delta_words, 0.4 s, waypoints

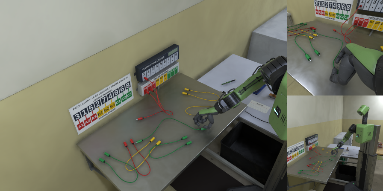R 229 1008 887, -26 89 -38, -83 0 56, 9, tips 17 30 106, 18 64 108, 7 43 74, -10 40 65. Base. Camera 1030, -5 65 76, 100 8 0

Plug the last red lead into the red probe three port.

R left 6 up 24 away 4 tipleft 1i500500500m500500500r500500500 B500500500
